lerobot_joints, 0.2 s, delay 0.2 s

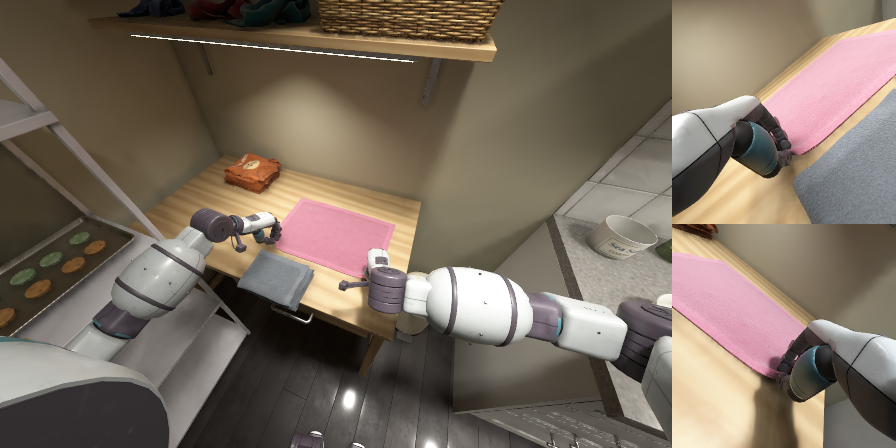R joints 69 39 -94 124 6 -84 92, 541 -25 839, 14 0 -99, 99 0 14, 0, tips 23 52 149, 30 72 153, 6 69 152. L joints 13 44 -4 109 51 -54 -10, 614 360 840, 15 -6 -99, -90 41 -16, 0, tips 23 -51 150, 30 -71 153, 6 -70 151. Torso joints 532. Base. Head 12 48. Camera 151 16 1507, 66 14 -74, 21 -98 0
{"right_j1.pos": 68.7, "right_j2.pos": 38.7, "right_j3.pos": -94.1, "right_j4.pos": 123.6, "right_j5.pos": 6.1, "right_j6.pos": -84.2, "right_j7.pos": 92.5, "right_grip.pos": 0, "right_thumb_x.pos": 23.3, "right_thumb_y.pos": 51.9, "right_thumb_z.pos": 149.5, "right_index_x.pos": 29.7, "right_index_y.pos": 72.2, "right_index_z.pos": 153.0, "right_middle_x.pos": 5.7, "right_middle_y.pos": 69.1, "right_middle_z.pos": 151.5, "left_j1.pos": 12.9, "left_j2.pos": 43.5, "left_j3.pos": -4.0, "left_j4.pos": 109.4, "left_j5.pos": 50.6, "left_j6.pos": -53.7, "left_j7.pos": -9.9, "left_grip.pos": 0, "left_thumb_x.pos": 23.0, "left_thumb_y.pos": -51.2, "left_thumb_z.pos": 149.9, "left_index_x.pos": 29.6, "left_index_y.pos": -70.7, "left_index_z.pos": 153.0, "left_middle_x.pos": 5.7, "left_middle_y.pos": -70.2, "left_middle_z.pos": 151.5, "t1.pos": 532.1, "forward.pos": 0.0, "left.pos": 0.0, "turn_left.pos": 0.0, "pan.pos": 12.0, "tilt.pos": 48.0}

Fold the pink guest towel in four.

{"right_j1.pos": 68.3, "right_j2.pos": 38.6, "right_j3.pos": -94.3, "right_j4.pos": 123.3, "right_j5.pos": 3.9, "right_j6.pos": -84.2, "right_j7.pos": 92.8, "right_grip.pos": 0, "right_thumb_x.pos": 24.4, "right_thumb_y.pos": 69.3, "right_thumb_z.pos": 143.8, "right_index_x.pos": 29.3, "right_index_y.pos": 56.1, "right_index_z.pos": 148.3, "right_middle_x.pos": 6.6, "right_middle_y.pos": 64.8, "right_middle_z.pos": 150.5, "left_j1.pos": 12.3, "left_j2.pos": 43.0, "left_j3.pos": -3.6, "left_j4.pos": 109.2, "left_j5.pos": 50.7, "left_j6.pos": -51.7, "left_j7.pos": -10.8, "left_grip.pos": 0, "left_thumb_x.pos": 24.0, "left_thumb_y.pos": -69.4, "left_thumb_z.pos": 143.0, "left_index_x.pos": 29.7, "left_index_y.pos": -55.7, "left_index_z.pos": 148.0, "left_middle_x.pos": 6.7, "left_middle_y.pos": -66.2, "left_middle_z.pos": 150.5, "t1.pos": 531.9, "forward.pos": 0.2, "left.pos": 0.0, "turn_left.pos": 0.0, "pan.pos": 11.9, "tilt.pos": 48.0}
